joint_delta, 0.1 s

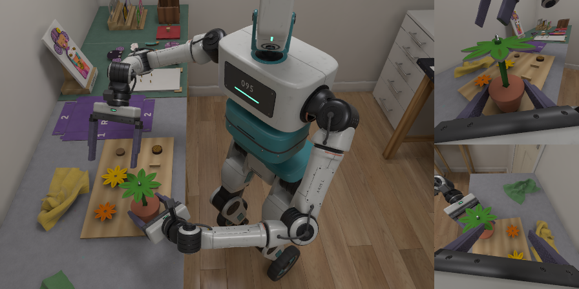R joints 57 51 -42 117 -111 80 17, 531 -169 217, 50 38 -78, 59 -80 -1, 124. L joints 38 18 -42 77 -86 62 -67, 508 -67 66, 2 -91 -42, -100 -3 0, 91. Torso joints 361. Base. Camera 718 528 966, -45 -52 -72, -76 65 0

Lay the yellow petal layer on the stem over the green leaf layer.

R430577532485557424386499 L500500500500500500500494 B500500500
